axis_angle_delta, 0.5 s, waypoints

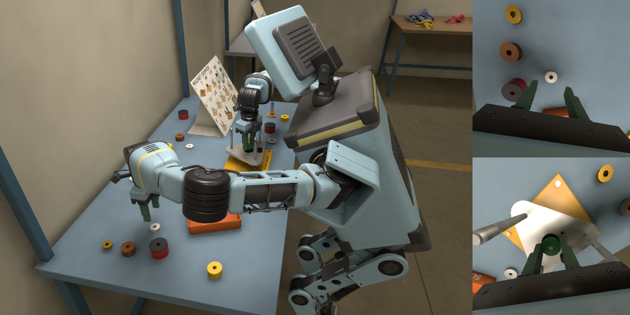R 396 -142 89, 0 0 -100, -39 -92 0, 34. L 582 313 80, 0 0 -100, 10 -100 0, 52. Base. Camera 94 932 774, 26 -79 -56, -95 -31 -1

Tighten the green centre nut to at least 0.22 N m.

right position: 0.1 0.0 -0.1; rotation: 0.00 0.00 -1.00 57.2; gripper: 4.9
left position: 0.0 0.0 0.0
base: 0.0 0.0 0.0
